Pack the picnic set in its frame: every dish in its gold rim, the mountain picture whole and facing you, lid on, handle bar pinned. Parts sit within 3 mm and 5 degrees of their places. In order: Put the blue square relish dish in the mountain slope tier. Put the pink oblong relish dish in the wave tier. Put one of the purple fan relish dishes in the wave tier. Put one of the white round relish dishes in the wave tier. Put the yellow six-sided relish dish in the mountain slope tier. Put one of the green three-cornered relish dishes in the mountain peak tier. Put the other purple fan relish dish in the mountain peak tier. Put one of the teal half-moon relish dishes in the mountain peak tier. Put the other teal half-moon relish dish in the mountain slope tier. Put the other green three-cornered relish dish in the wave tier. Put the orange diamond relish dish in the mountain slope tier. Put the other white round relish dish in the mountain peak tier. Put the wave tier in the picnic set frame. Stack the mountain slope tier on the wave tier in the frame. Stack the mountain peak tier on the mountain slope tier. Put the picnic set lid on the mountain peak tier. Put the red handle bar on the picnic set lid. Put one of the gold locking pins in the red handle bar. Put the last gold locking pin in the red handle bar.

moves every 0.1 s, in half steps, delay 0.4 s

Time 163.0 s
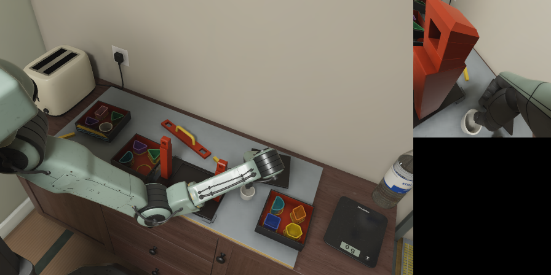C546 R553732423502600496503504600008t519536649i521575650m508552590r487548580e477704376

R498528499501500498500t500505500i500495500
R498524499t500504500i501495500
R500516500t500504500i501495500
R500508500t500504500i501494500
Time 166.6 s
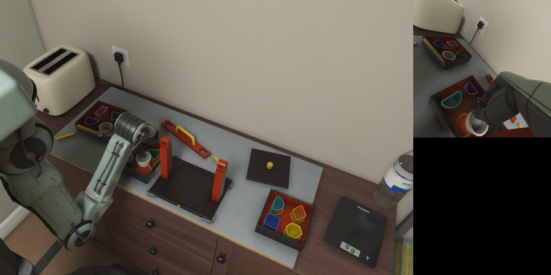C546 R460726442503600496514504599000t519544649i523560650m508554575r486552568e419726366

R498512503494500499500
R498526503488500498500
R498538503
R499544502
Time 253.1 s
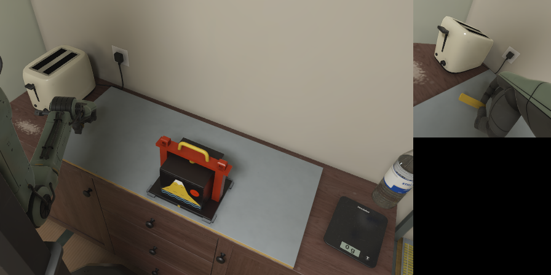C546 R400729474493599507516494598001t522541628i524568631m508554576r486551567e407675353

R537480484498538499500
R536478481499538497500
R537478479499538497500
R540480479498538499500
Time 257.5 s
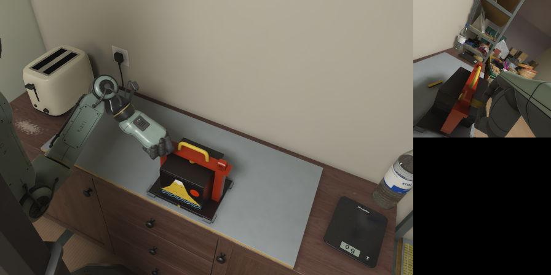C546 R478700422517599503583487447001t522541628i524568631m508554576r486551567e405676360

hold
Rt501505498i501494497
R500500500t500502499i500498499
Rt500499500i500501500
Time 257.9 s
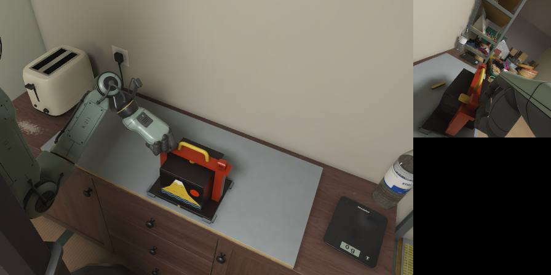C546 R479700425517599502584487447001t522541628i524568631m508554576r486551567e406676363

hold
Rt500499500i500501500
Rt500499500i500501500
Rt500497500i499503500
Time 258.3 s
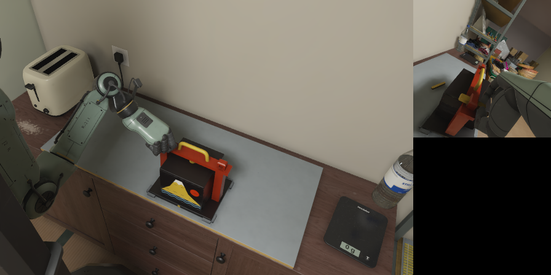C546 R479700425517599503584487447001t522541628i524568631m508554576r486551567e406676363

Rt501492501i499509500m500499504r500499503
Rt500494500i499508499m500498508r500499506
Rt500498500m500498509r500499507
R499496497i500501500m500499508r500499507
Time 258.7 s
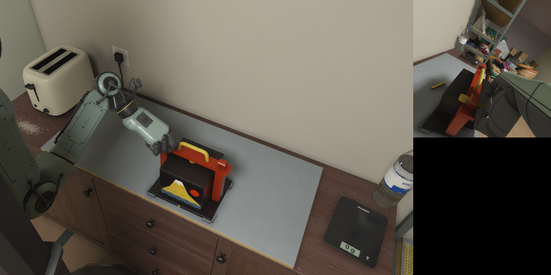C546 R479700425517598503584487447004t522539628i524570631m508554576r486551567e406676363

R497484489500498500500m500500505r500499506
R496470482497496501500m500500503r500499505
R510460494490486501500
R526456515483478502500m499500501r500499501
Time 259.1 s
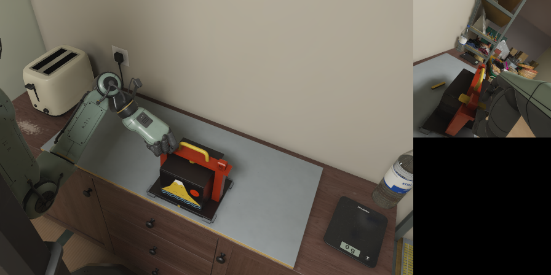C546 R479700425517598503584487447011t522534628i523578630m508552586r487550575e406676363

R539464533478472502500
R547476543477470501500
R552488546477470501500
R554500546478472502500
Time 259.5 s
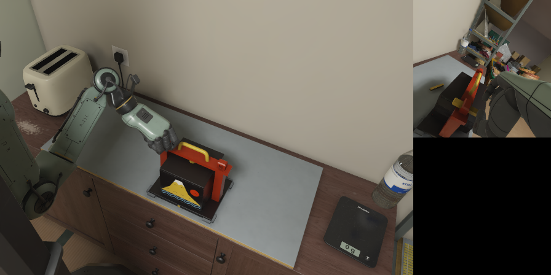C546 R481692424516599498588485456011t522535628i523578631m508552589r487549580e407676365

R558512548477472503500
R561522550476472502500
R562532553476472502500
R560540552476472502500
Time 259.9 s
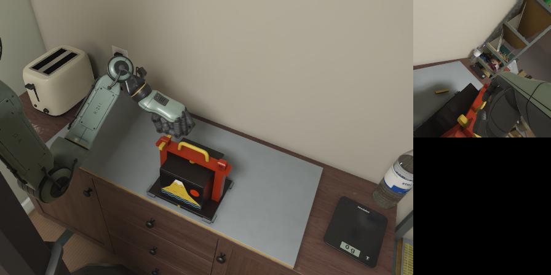C546 R492689433516597484596480480011t522535628i523578631m507552589r487548580e414675377

R556548547477472501500
R551554540477472501500
R546558533478470499500
R542562528479470497500
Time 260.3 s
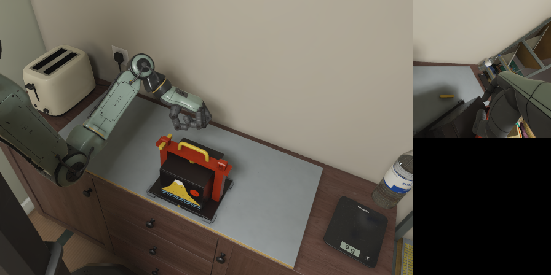C546 R506695443518593468598482504011t522535628i523578631m507552589r487548580e421672387

R536566522480470495500
R531570518480470495500
R528572511481468494500
R526574508483468493500
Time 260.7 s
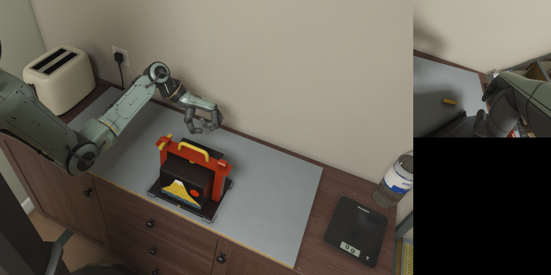C546 R516705450525587457596485525011t522535628i523578631m507552589r487548580e425670392

R522582501484468491500
R521586500485470489500
R512578500491480492500
R504560500497488496500
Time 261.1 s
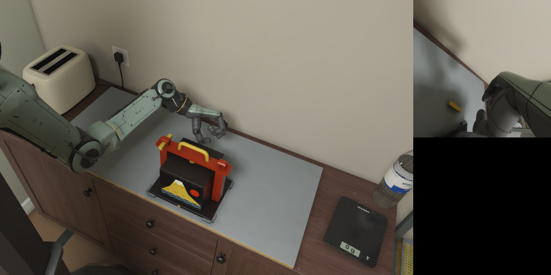C546 R524721453540577450585488551011t522535628i523578631m507552589r487548580e428669393

R498534499
hold
hold
hold
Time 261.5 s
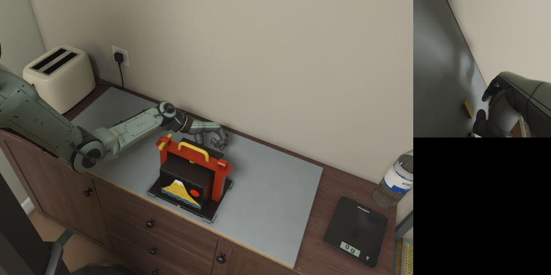C546 R528737453552570451576489565011t522535628i523578631m507552589r487548580e429668394

R500516500
R501532503
R501532503
R499524502
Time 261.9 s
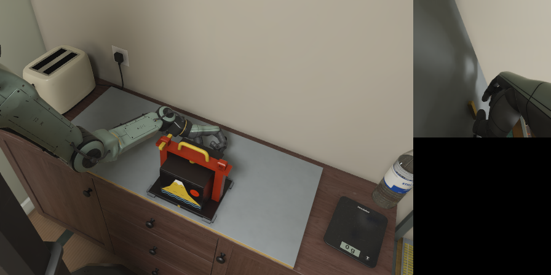C546 R528738453553570452575488565011t522535628i523578631m507552589r487548580e429668394

R498516499
hold
Rt501500501
hold
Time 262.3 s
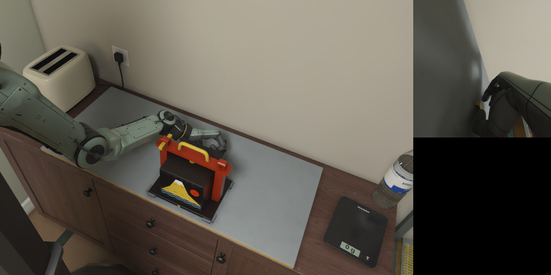C546 R528744454553570452575489565011t522535628i523578631m507552589r487548580e431667397

Rt501501501i500498500
Rt501505500i500495500
hold
Ri501495500
Ri501495500
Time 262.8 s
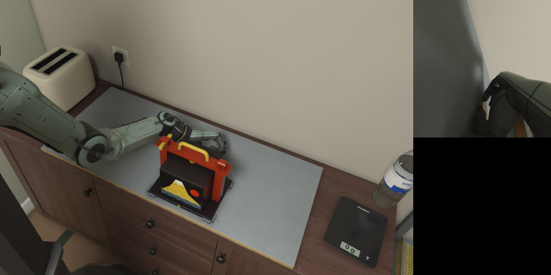C546 R528745454553570452575489565011t521535628i523578631m507552589r487548580e431667397

Ri501495500
Rt501502501i500495500
Rt501503500i500494499
Rt501504500i501494499
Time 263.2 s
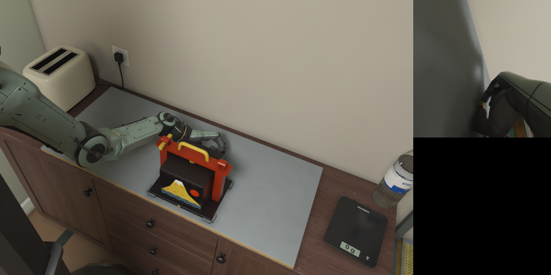C546 R528745454553570452575489565004t521539628i524572631m507552589r487548580e431667397

Rt501502499i500498498
Rt501504498i501496497m501500497r500500497
Rt501507496i501493495m501500496r500500496
R500498500i501493496
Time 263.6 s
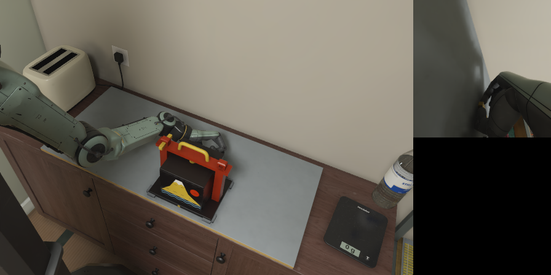C546 R528745454553570452575488565001t521540629i524568631m507552589r487548580e431667397

R500482500i501492497m500500496r500500496
R501462498500504500500t501504499i501495498m500500496
R507442492500514500500t501502500i501496499m500500496r500500497
R513430485500526500500t501503499m500500496r500501497
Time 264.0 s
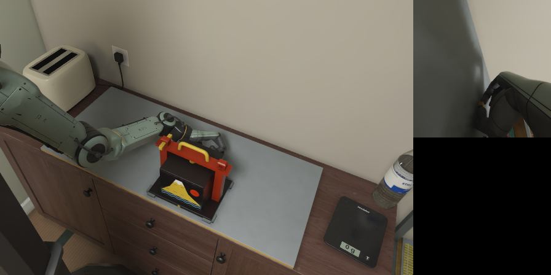C546 R528745454553570452575488565000t522541628i525568631m508552587r487548577e431667397

R519430483500536500500
R521438480497538501500t501505498i501496497m500501497r500501498
R521444480497540501500i501495497r500501498
R519446479498540499500t501506498i501494497m500501498r500501498
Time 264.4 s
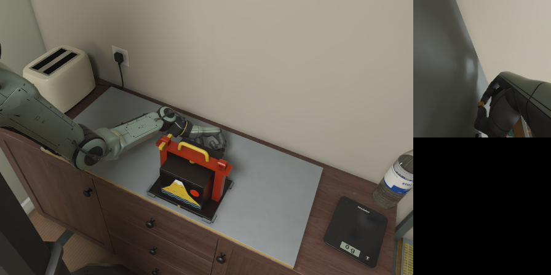C546 R528737453550570450578488562000t522541628i525567631m508552582r487548573e430668395

R519446479498540499500t501507497m500501498r500501498
R520448477500540500500i501493496r500501498
R517450478499540502500r500501499
R516450479497538501500
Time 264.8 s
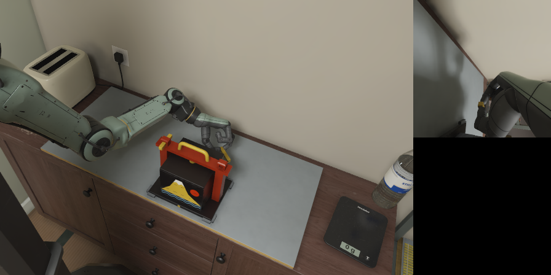C546 R532722447532570437593489535000t522541628i525567631m508553578r487550570e437662404

R514450478498538499500
R513452477500540500500
R511454476500540500500i501494497
R508456474499538502500i501493496
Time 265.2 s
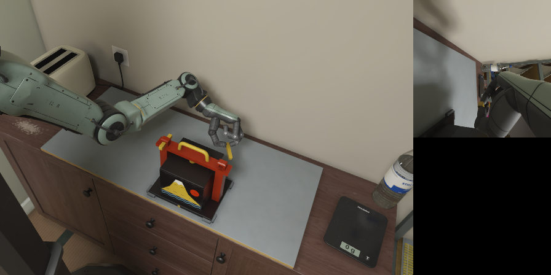C546 R535711442512571430599489506000t522541628i525567631m508554576r487551568e446654412

R503462470499536502500
R501470466498534499500
R492490461498524499500
R487508463499512502500t501506498i501494497
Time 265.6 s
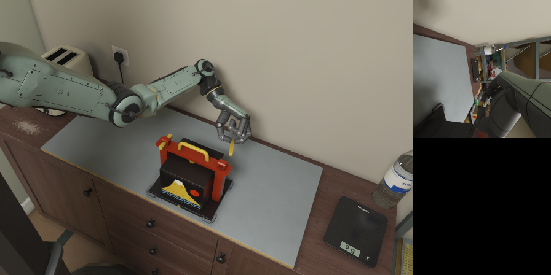C546 R537701437492571430597489477000t522541628i525567631m508554576r487551568e456644418

R489512475499504502500t501505498i501495497
Rt501503499i501497499
Rm500500501r500500501
R500500500i500497498m500500502
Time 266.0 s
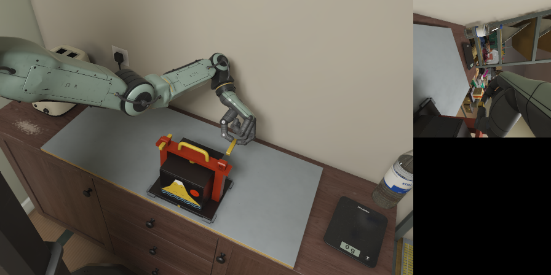C546 R536697429477570433590489458000t522541628i525567631m508554576r487551568e460642417

Rr500500502
hold
hold
R496502495497498501500
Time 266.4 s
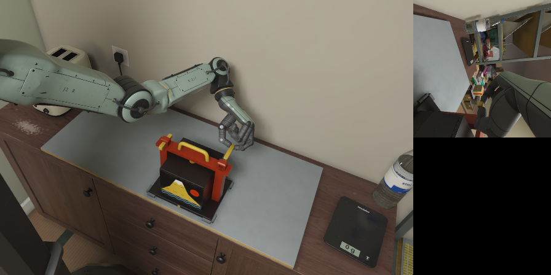C546 R535698427476570433589489457001t522541628i525568631m508554576r487551568e460643416

R495502488495496502500
R492502482
R489500478497498501500
R489500478
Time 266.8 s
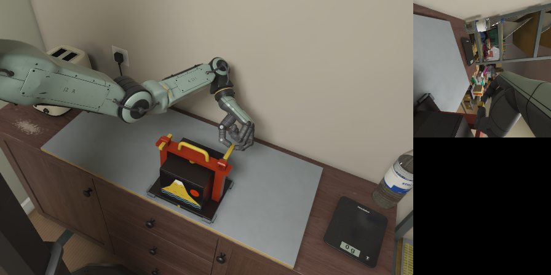C546 R535698427476570432590489457001t522541628i524568631m508554578r486551570e459643416

R489500478
R489500478
R489500478
R489500478
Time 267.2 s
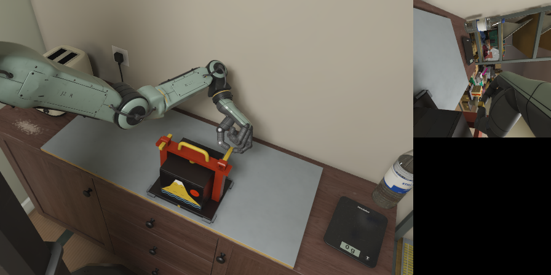C546 R533698423477568430591488459001t522541628i524568631m508554578r486551570e456648412

R489500478
R491500479
R491500483
R494500490
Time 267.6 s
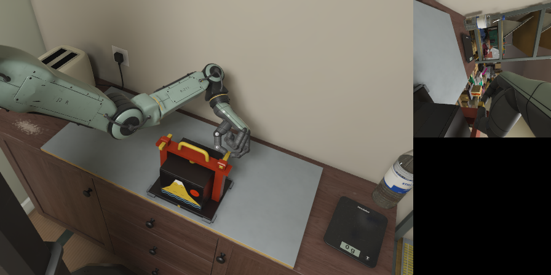C546 R531698418477568430591488459001t522541628i524568631m508554578r486551570e452653408

hold
hold
hold
hold
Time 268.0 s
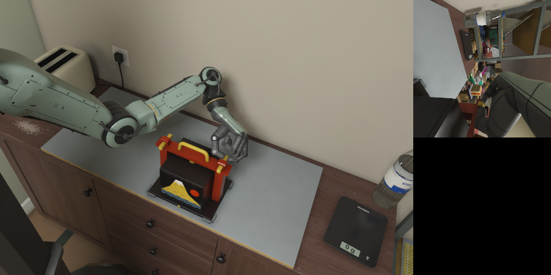C546 R529698414477568430591488459001t522541628i524568631m508554578r486551570e450656405

Rt500502499i501497499
Rt500501500i500499500
Rt500499500i500501500
hold
Rt500499500
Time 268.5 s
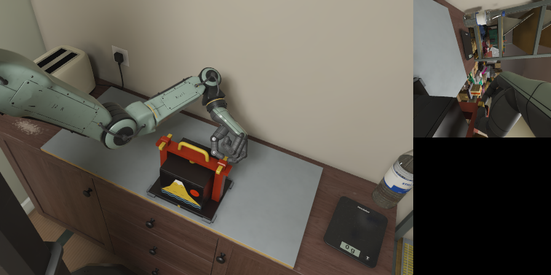C546 R529698414477568430591488459001t522541628i525568631m508554578r486551570e450656405

Rt500499500i500501500
Rt500497500i499503500
Rt501493500i499509499m500499503r500499503
Rt500494500m500499506r500498506
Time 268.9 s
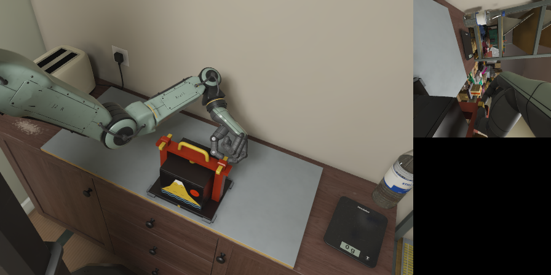C546 R529698414477568430591488459003t522540629i524569631m508554578r486551570e450656405

Rt500498500m500499509r500498507
Rt500501500i500501500r500499506
Rm499500505r500499504
hold
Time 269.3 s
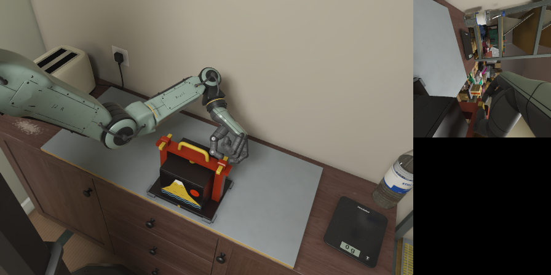C546 R529698414477568430591488459011t522534629i524576630m508553581r487550573e450656405

Rm500500502
hold
R501498503t500498500i499502500
R509484512t500494500i499506500
R521464523t500491500i499509500
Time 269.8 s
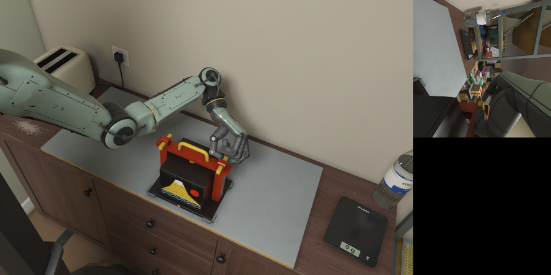C546 R529698414477568430591488459011t522535629i524578630m508552589r487548579e450656405

R539440524t500489502i499510501
R553422516t498489506i498510506
R558410503t497489512i497510512
R551410494t498490515i498511516
R531424494501500498500t499492513i499506512
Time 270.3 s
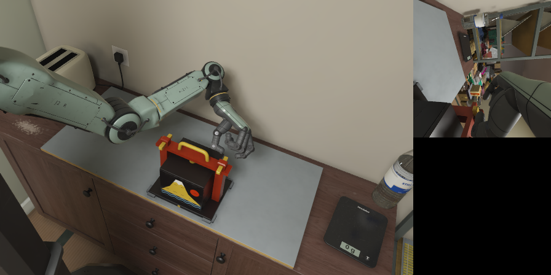C546 R533691418477568430591488459024t522526629i522587631m508553589r487548579e455651409

R513442498t502489508i500508506
R503468499t502489503i500510502
Rt501490501i500513501
Rt499489500i500512500
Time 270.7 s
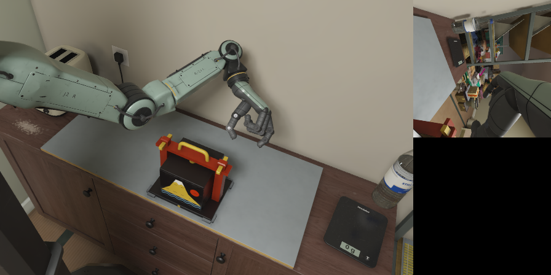C546 R544672418477568430590488459045t520512645i519601648m508553590r487548579e463643412

Rt498488500i500509500
Rt499488499i501509499
Ri500507499
hold
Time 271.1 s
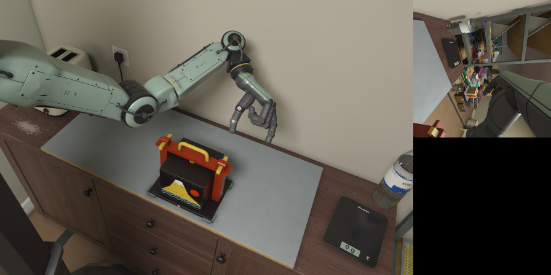C546 R544668418477568430590488459065t521499649i519615650m508553590r487548579e464643412

hold
Rt500499500
hold
hold
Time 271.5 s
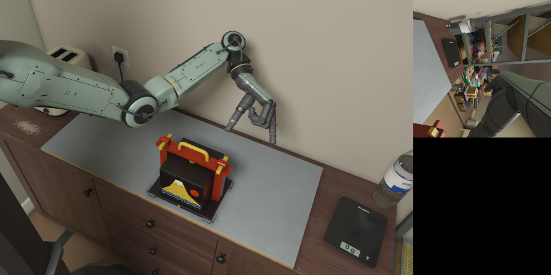C546 R544668418478568430590488459081t520488648i519623649m508553590r487548579e464643412

hold
hold
hold
hold
hold
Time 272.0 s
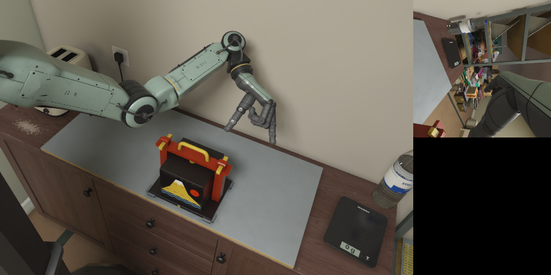C546 R544668418477568430590488459082t520487647i519623649m508553590r487548579e464643412

hold
hold
hold
hold
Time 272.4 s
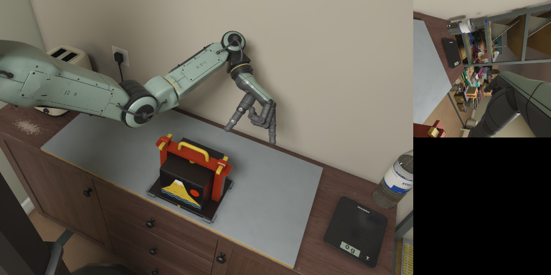C546 R544668418477568430590488459082t520487647i519623649m508553590r487548579e464643412

hold
hold
hold
hold
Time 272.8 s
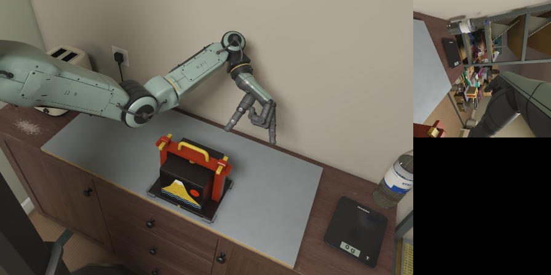C546 R544668418477568430590488459082t520487647i519623649m508553590r487548579e464643412

done
